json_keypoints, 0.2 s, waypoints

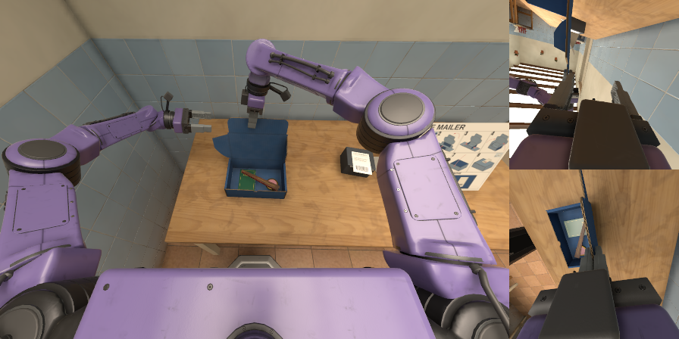R 591 9 272, -6 14 -99, 100 -4 -7, 6. L 643 184 233, 15 -97 -21, 98 17 -7, 71. Base. Head 0 57. Camera 119 1 699, 54 0 -84, 0 -100 0
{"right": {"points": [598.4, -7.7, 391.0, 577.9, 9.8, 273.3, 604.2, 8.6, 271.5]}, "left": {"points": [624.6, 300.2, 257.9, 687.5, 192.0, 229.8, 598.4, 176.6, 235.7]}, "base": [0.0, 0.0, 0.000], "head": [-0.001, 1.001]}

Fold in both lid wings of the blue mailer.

{"right": {"points": [599.2, -9.1, 390.2, 582.0, 8.9, 272.3, 601.9, 8.1, 271.0]}, "left": {"points": [625.2, 304.7, 205.8, 695.3, 201.0, 177.7, 607.5, 179.6, 183.5]}}
